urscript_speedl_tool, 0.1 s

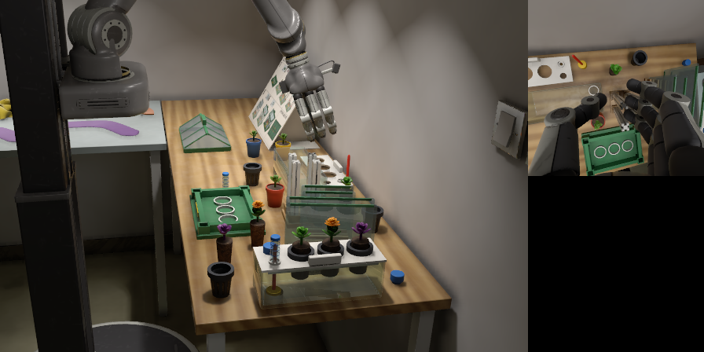R 160 488 1541, 35 93 -12, 1 -14 -99, 31, tips 0 -28 176, 30 26 178, 0 26 178, -30 26 178. Base. Camera 734, 1 38 93, 100 -2 0

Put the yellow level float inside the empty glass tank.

speedl(in_tool([0.156, -0.159, 0.087, 0.29, 0.26, -0.88]), a=5)
rq_move(203)
set_thumb([0.000, 0.000, 0.000])
set_index([0.000, 0.000, 0.000])
set_middle([0.000, 0.000, 0.000])
set_ring([0.000, 0.000, 0.000])
set_base([0.000, 0.000, 0.00])
